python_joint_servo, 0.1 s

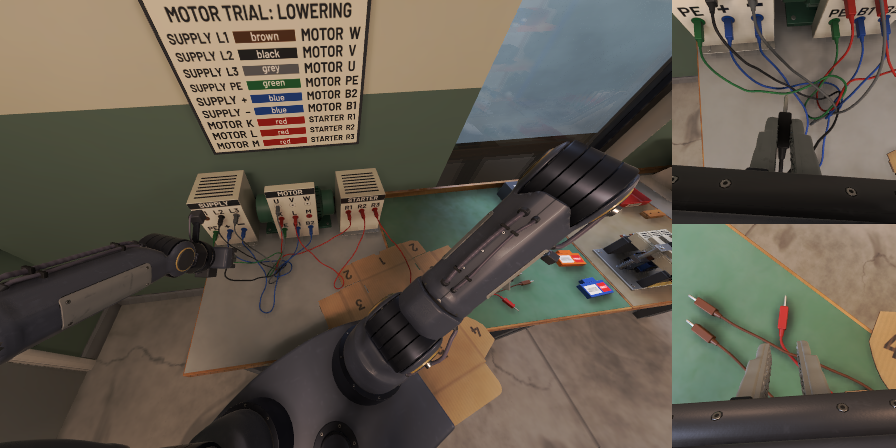R joints 87 22 5 102 -51 42 118, 7 -643 96, -45 -15 -88, -33 94 0, 24. L joints -23 22 -1 118 -29 22 10, 452 49 210, 39 -27 -88, -56 -83 0, 11. Torso joints 592. Base. Head -31 52. Camera 36 -41 749, 53 -32 -78, -52 -85 0
right.servo_j([1.523, 0.380, 0.087, 1.781, -0.895, 0.735, 2.056])
right.gripper.move(0.024)
left.servo_j([-0.408, 0.382, -0.021, 2.055, -0.508, 0.392, 0.167])
left.gripper.move(0.011)
torso.move(0.592)
base.move(0.000, 0.000, 0.000)
head.move(-0.550, 0.899)

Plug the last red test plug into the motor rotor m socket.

right.servo_j([1.577, 0.458, 0.080, 1.686, -0.835, 0.768, 2.075])
left.servo_j([-0.409, 0.382, -0.021, 2.054, -0.509, 0.394, 0.167])
left.gripper.move(0.000)
